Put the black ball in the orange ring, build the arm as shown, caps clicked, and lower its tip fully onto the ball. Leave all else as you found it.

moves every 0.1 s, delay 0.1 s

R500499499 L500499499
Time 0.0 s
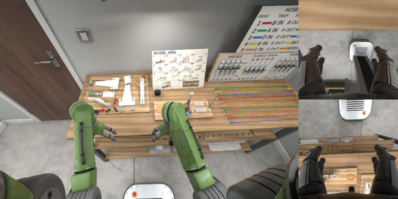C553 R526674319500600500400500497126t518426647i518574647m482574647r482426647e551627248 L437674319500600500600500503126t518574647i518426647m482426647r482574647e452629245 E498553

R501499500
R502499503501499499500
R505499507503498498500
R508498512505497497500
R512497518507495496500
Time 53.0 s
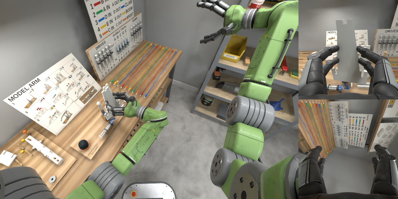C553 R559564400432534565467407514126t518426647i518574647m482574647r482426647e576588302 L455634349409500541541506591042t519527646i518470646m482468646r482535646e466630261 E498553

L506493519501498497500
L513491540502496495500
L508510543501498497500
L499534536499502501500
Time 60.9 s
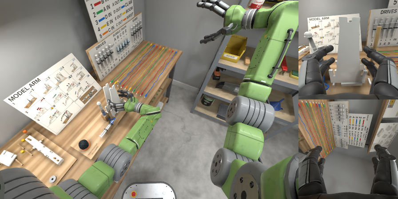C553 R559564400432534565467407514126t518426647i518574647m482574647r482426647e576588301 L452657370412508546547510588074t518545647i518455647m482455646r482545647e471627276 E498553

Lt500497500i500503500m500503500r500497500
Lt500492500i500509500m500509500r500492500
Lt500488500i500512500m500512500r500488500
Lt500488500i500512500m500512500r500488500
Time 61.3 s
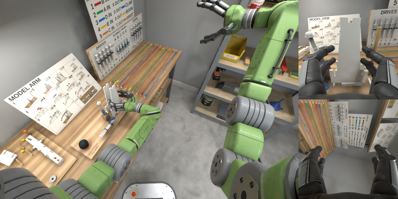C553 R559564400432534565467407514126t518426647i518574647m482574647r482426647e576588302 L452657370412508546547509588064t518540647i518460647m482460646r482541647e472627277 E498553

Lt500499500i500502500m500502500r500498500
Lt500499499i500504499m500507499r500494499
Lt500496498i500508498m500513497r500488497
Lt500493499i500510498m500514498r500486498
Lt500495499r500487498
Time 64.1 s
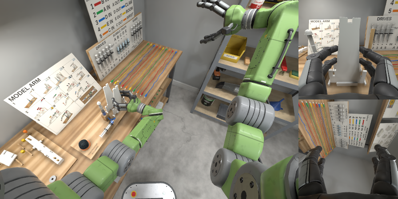C553 R559564400432534565467407514126t518426647i518574647m482574647r482426647e576588302 L455657371412501547547503588049t518533646i518468646m482463646r482537647e474627280 E498553

L498503496
hold
L499502498
L498502499500500500500
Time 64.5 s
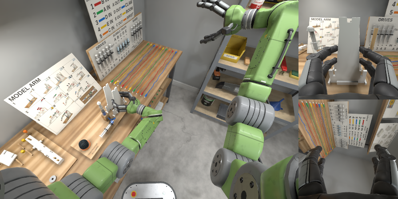C553 R559564400432534565467407514126t518426647i518574647m482574647r482426647e576588302 L454658370412501547547500588049t518533646i518468646m482464646r482537647e474628279 E498553

L498502499
hold
L499500499500500500500
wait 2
L499500499
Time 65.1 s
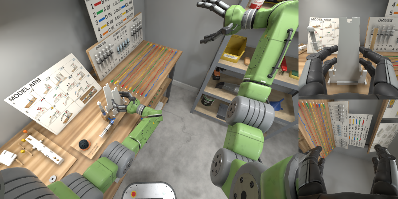C553 R559564400432534565467407514126t518426647i518574647m482574647r482426647e576588302 L454658371412500547547500588049t518533646i518468646m482464646r482537647e474628279 E498553

L499499499
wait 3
Lt500496499i500507499m500511498r500489498
Lt500498500i500503500m500505500r500495500
Lt500501500i500499500m500499500r500501500
Li500499500m500499500r500501500
Lt500502500i500498500m500498500r500502500
Lt500502500i500498500m500498500r500502500
Lt500505500i500495500m500496500r500504500
Lt500510500i500490500m500492500r500508500
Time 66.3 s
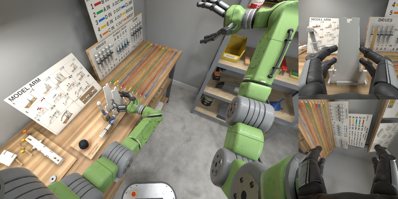C553 R559564400432534565467407514126t518426647i518574647m482574647r482426647e576588302 L454658370412500547547500588054t518535646i518465646m482461647r482540647e474628279 E498553

Lm500494500r500505500
Li500493500m500497500
hold
hold
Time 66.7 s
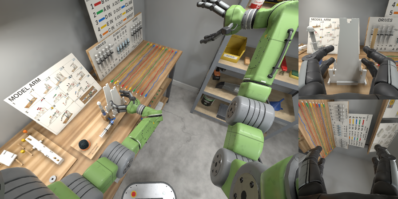C553 R559564400432534565467407514126t518426647i518574647m482574647r482426647e576588302 L454658370412500547547500588072t518544646i518456646m482455647r482545647e474628279 E498553

hold
hold
hold
L515500490t500495501i500505501m500504500r500496500
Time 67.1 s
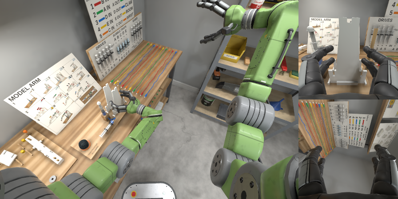C553 R559564400432534565467407514126t518426647i518574647m482574647r482426647e576588302 L454658370412500547547500588074t518545646i518455646m482455647r482545647e474628279 E498553

L530498481501500498500t500489501i500511501m500510500r500490500
L527484480504500491500t500488500i500512500m500512500r500488500
L515469483508499483500t500488500i500512500m500512500r500488500
L502459487511497476500t500488500i500513500m500512500r500488500
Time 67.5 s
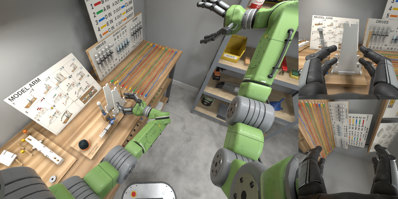C553 R559564400432534565467407514126t518426647i518574647m482574647r482426647e576588302 L464654364412506547547492588052t518534647i518465647m482464647r482536647e476628275 E498553

L492455490513494472500t500488500i500512500m500512500r500487500
L486455491513491471500t500494500i500507500m500512500r500488500
L483458492513489472500t500495500i500506500m500505500r500494500
L480461492513486473500t500499500i500501500r500499500
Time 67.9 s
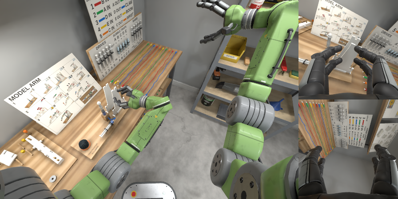C553 R559564400432534565467407514126t518426647i518574647m482574647r482426647e576588302 L462637360416533543529460587029t518522647i518477647m482478647r482522647e471626269 E498553

L475466492513484474500t500495498i500507498m500505498r500494498
L470472491513482475500t500499500i500502500m500503500r500498500
L465477490512480476500t500497499i500505499m500504499r500495499
L460483490512478478500t500495499i500508498m500507498r500492498
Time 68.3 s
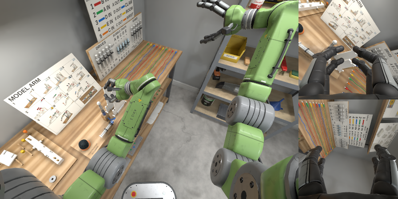C553 R559564400432534565467407514126t518426647i518574647m482574647r482426647e576588302 L451624356425557533489439579021t518518646i518482646m482481646r482518646e467620271 E498553

L457489489512477479500t500501500i500499500m500499500r500501500
L454494488511476481500m500498501
L451499487511475483500
L448504486511474484500t500501501m500498501
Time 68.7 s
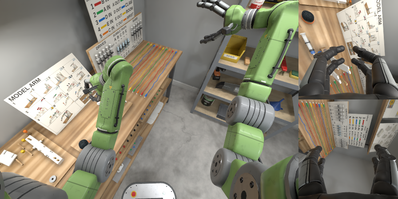C553 R559564400432534565467407514126t518426647i518574647m482574647r482426647e576588302 L433621351436574520446437556020t518518646i518482646m482482646r482517646e460615274 E498553

L446508484511473485500
L445511483510472486500
L444514482510472488500
L444517480510471490500
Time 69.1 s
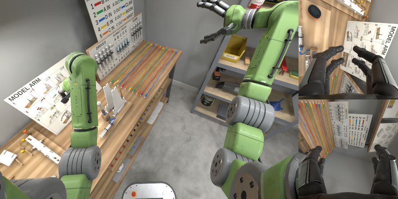C553 R559564400432534565467407514126t518426647i518574647m482574647r482426647e577588302 L409625344448585509417447517022t518519647i518481646m482481647r482518646e451611272 E498553

L446519478510471491500
L447520476510471492500
L449521474509471492500
L450522472509471493500
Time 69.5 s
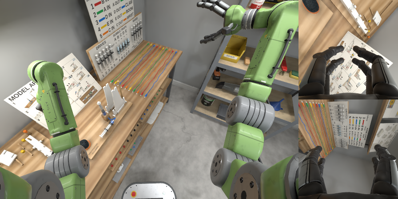C553 R559564400432534565467407514126t518426647i518574647m482574647r482426647e577588302 L386634334458591501413460471022t518519647i518481646m482481647r482519646e442611270 E498553

L452523470509470494500
L454523468508469495500
L456523466508469496500
L459522464508469496500
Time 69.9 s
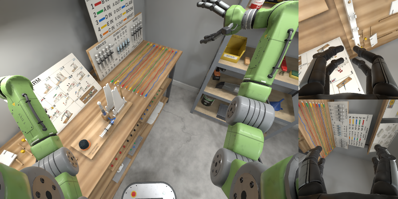C553 R559564400432534565467407514126t518426647i518574647m482574647r482426647e577588302 L366645321469595495433475430022t518519647i518481646m482481647r482519646e433611268 E498553

L463522461508469496500
L466521459507469497500
L469521457507469497500
L472519456507469497500
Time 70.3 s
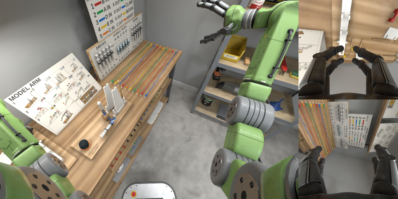C553 R559564400432534565467407514126t518426647i518574647m482574647r482426647e577588302 L350655304478597494472488405022t518519647i518481646m482481647r482519646e425612264 E498553

L475519454506469497500
L478518452506469497500
L480517451506469497500
L482515449505468497500
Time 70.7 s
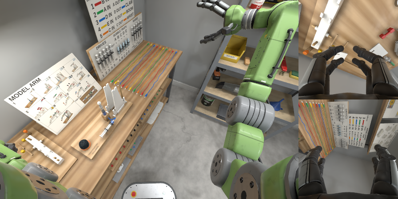C553 R559564400432534565467407514126t518426647i518574647m482574647r482426647e577588302 L340663284487599495518498402022t518519647i518481646m482481647r482519646e419612258 E498553

L484514448504468496500
L487514447504468496500
L488514446504469496500
L489513447503470496500
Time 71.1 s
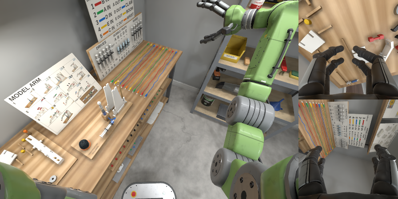C553 R559564400432534565467407514126t518426647i518574647m482574647r482426647e577588302 L334670262495600498563502422022t518519647i518481646m482481647r482519646e413611251 E498553

L491511452502472496500
L495507469501482498500
L498502487500493500500
L500500497
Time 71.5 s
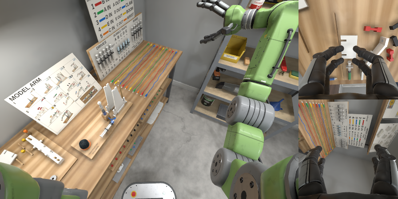C553 R559564401432534565466407514126t518426647i518574647m482574647r482426647e577588303 L331674245500600501585500447022t518519647i518481646m482481647r482519646e407609244 E498553

L501499499
L501499499500500500500
hold
hold
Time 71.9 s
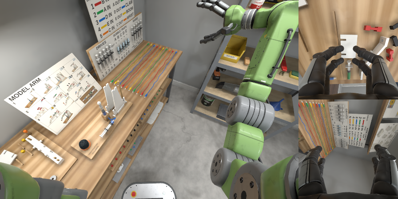C553 R559564401432534565467407514126t518426647i518574647m482574647r482426647e577588302 L330674245500600500585500447022t518519647i518481646m482481647r482519646e407609243 E498553

hold
hold
L502499500
hold
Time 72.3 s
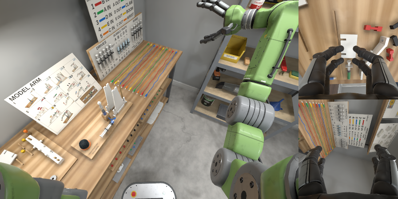C553 R559564401432534565466407514126t518426647i518574647m482574647r482426647e577588303 L330674245500600500585500447022t518519647i518481646m482481647r482519646e407609244 E498553

hold
hold
hold
E507500
E527498
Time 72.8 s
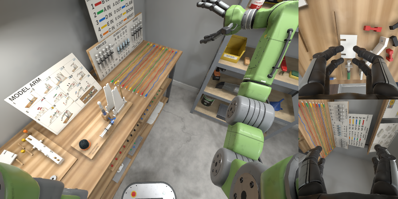C553 R559564400432534565467407514126t518426647i518574647m482574647r482426647e577588302 L330674245500600500585500447022t518519647i518481646m482481647r482519646e407609244 E499553

L501499499 E557496
E590494
E619492
E638491
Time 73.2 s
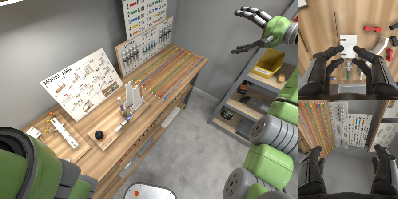C552 R601564380451534580471407522126t518426647i518574647m482574647r482426647e593588280 L340674289500600500568500427022t518519647i518481646m482481647r482519646e413610267 E514552

E647490
E643491
E628492
E603493
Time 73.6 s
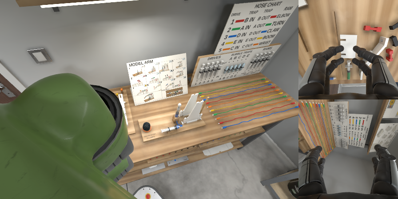C550 R668565294507534594489407535126t518426647i518574647m482574647r482426647e604589218 L403675373500600500513500401022t518519647i518481646m482481647r482519646e451610312 E549550

E569495
hold
hold
hold
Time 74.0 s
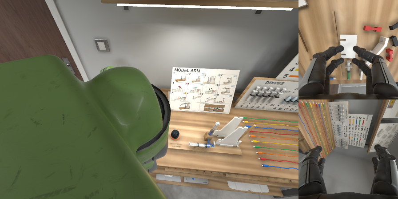C549 R679565242534534588500407536126t518426647i518574647m482574647r482426647e595589189 L449676395500600500483500401022t518519647i518481646m482481647r482519646e477611324 E566549

hold
hold
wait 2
L499514499
L499528499
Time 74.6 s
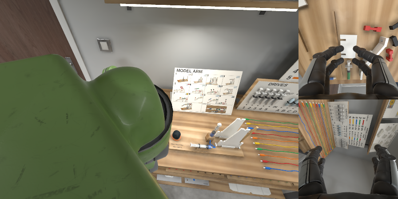C549 R680565241535534587500407536126t518426647i518574647m482574647r482426647e595589188 L450676396500600500482500402022t518519647i518481646m482481647r482519646e478611324 E567549

L499527499
L499517500
L499508499
hold
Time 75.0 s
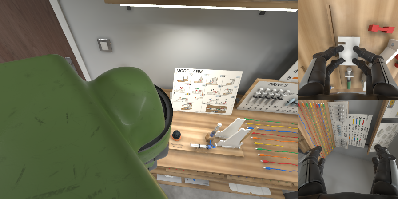C549 R680565241535534587500407536126t518426647i518574647m482574647r482426647e595589188 L450686396500600500482500402022t518519647i518481646m482482646r482519646e477615325 E567549

hold
hold
Lt500501500
L499502496
L498501490r500501501
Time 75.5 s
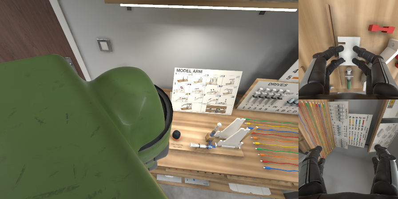C549 R680566241535534587500407536126t518426647i518574647m482574647r482426647e595589188 L450686396500600500482500402021t518518647i518481646m482481646r482519646e477615325 E567549

L498501485
L497501484t500501500
L498501487
L499501493
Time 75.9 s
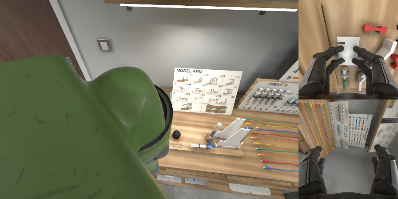C549 R680565241535534587500407536126t518426647i518574647m482574647r482426647e595589188 L449686392500600500483500402022t518519646i518481646m482481646r482518646e478616320 E567549

L501497497r500503500
L503489498
L508483498r500501500
L515482496500499501500r500499500
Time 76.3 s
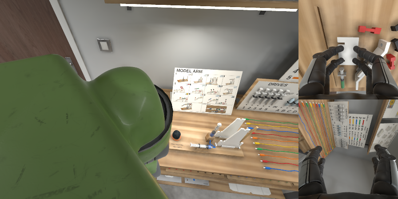C549 R680565241535534587500407536126t518426647i518574647m482574647r482426647e595589188 L450684390500600500482500402023t518520646i518481646m482481647r482520647e479616318 E567549

L514487496
L507494498
L501498499
hold
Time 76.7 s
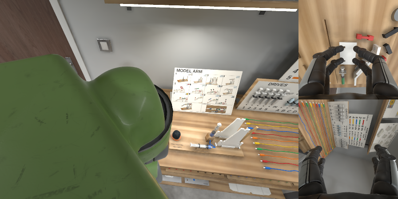C549 R680566241535534587500407536126t518426647i518574647m482574647r482426647e595589188 L455679389499600500483500401023t518520646i518481646m482481647r482519647e481614317 E567549

hold
hold
hold
Lt500507503i500492503m500492503r500508503
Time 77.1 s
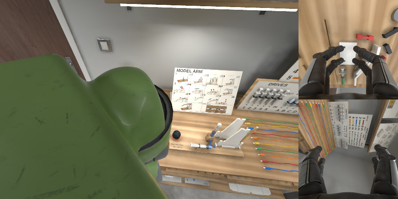C549 R680565241535534587500407536126t518426647i518574647m482574647r482426647e595589188 L455679389499600500483500401023t518520646i518481646m482481647r482519647e481614316 E567549

Lt500521505i500475505m500478504r500522504
Lt500541503i500457503m500460503r500541503
Lt500543498i500456498m500460499r500540499
Lt500532495i500468495m500470496r500530496
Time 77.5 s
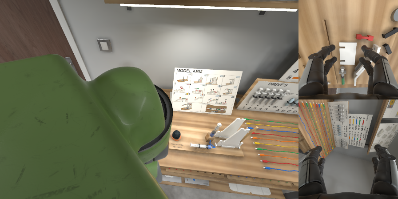C549 R680565241535534587500407536126t518426647i518574647m482574647r482426647e595589188 L455679389499600500483500401084t518550652i518450652m482452652r482548652e481614316 E567549

Lm500480495r500519495
Lt500504499i500493498m500489497r500511497
Lt500501500
Lt500501500
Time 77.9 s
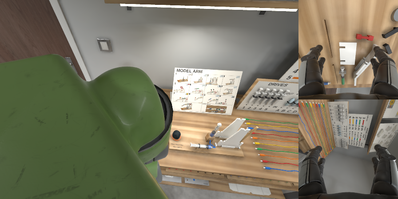C549 R680565241535534587500407536126t518426647i518574647m482574647r482426647e595589188 L455679389499600500483500401126t518572647i518427647m482427647r482573647e481614316 E567549

Lt500496500i500503500m500503500r500497500
L499500500t500488499i500508500m500509500r500491500
L499500500500500499500i500511500m500512500r500488500
Lt500491499i500511499m500511499r500489499
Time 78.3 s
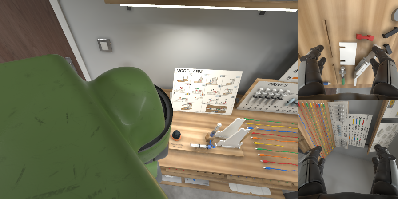C549 R680565241535534587500407536126t518426647i518574647m482574647r482426647e595589188 L455679389499600500483500401117t518564647i518432647m482433647r482567647e481614317 E567549

L499500499t500494500i500510500m500511500r500489500
Lt500495500i500511500m500511500r500488500
Lt500496500i500512500m500512500r500487500
Lt500495500i500511500m500512500r500488499
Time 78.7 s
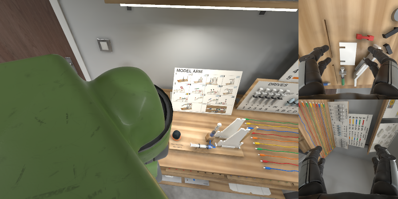C549 R680565241535534587500407536126t518426647i518574647m482574647r482426647e595589188 L455679389500600500483500401095t518556647i518445647m482447647r482553647e481614317 E567549

Lt500493500i500511496m500512494r500488493
Lt500492500i500511492r500494497
Lt500491499i500505495m500505493r500495494
Lt500491495i500503495m500502496
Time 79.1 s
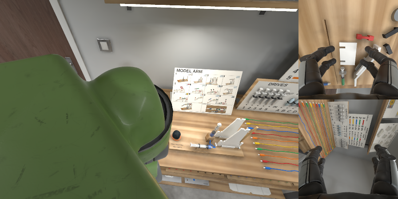C549 R680565241535534587500407536126t518426647i518574647m482574647r482426647e595589188 L455679389500600500483500401071t518548647i518461642m482461642r482540642e481614317 E567549

Lt500494495i500501500m500501500r500499500
Lt500498502i500507498m500506499r500494498
Lt500498497i500500499m500500499r500500499
Lt500497499i500502499m500502499r500498499
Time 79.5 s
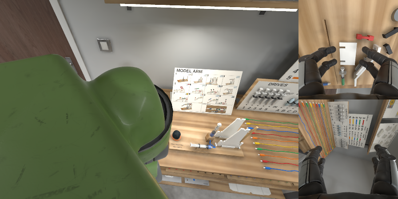C549 R680565241535534587500407536126t518426647i518574647m482574647r482426647e595589188 L455679389500600500483500401061t518541644i518464639m482464639r482536640e481614317 E567549

Lt500494497i500505499m500505499r500495499
Lt500500497i500498500m500498500r500502500
Lt500501497
hold
hold
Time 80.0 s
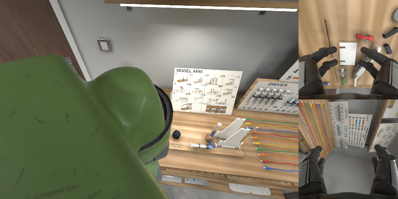C549 R680565241535534587500407536126t518426647i518574647m482574647r482426647e595589188 L455679389500600500483500401058t518538639i518464639m482464638r482536639e481614317 E567549

L500509500
L500520500
L500525499
L500524499
